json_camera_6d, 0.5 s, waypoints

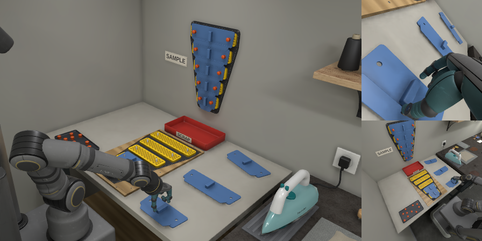R -65 292 1159, -4 89 45, 70 -29 65, 35, tips 13 7 105, 13 72 106, 5 37 62. Base. Camera 809, 4 -90 -44
{"arm": {"position": [-0.065, 0.292, 1.159], "rotation": [-0.714, -0.338, 0.614, 0.699, -0.293, 0.652], "gripper": 0.035, "thumb": [0.013, 0.007, 0.105], "index": [0.013, 0.072, 0.106], "middle": [0.005, 0.037, 0.062]}, "base": [0.000, 0.000, 0.000]}

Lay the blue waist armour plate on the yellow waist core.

{"arm": {"position": [-0.066, 0.300, 1.163], "rotation": [-0.714, -0.336, 0.614, 0.699, -0.293, 0.652], "gripper": 0.028, "thumb": [0.013, 0.013, 0.105], "index": [0.013, 0.067, 0.106], "middle": [0.005, 0.037, 0.062]}, "base": [0.000, 0.000, 0.000]}
